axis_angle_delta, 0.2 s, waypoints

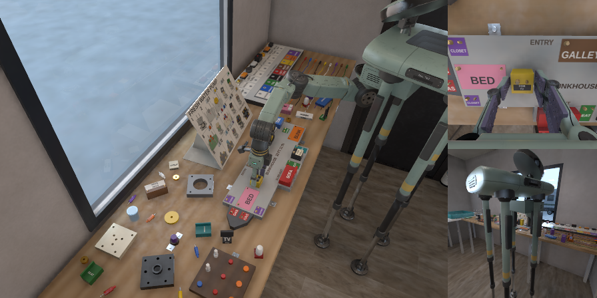R 291 645 854, 0 0 -100, 34 -94 0, 47. Base. Camera -239 1324 1814, 53 -50 -69, -69 -72 0

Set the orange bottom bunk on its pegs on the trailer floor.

position: 0.2 -1.1 3.6
base: 0.0 0.0 0.0
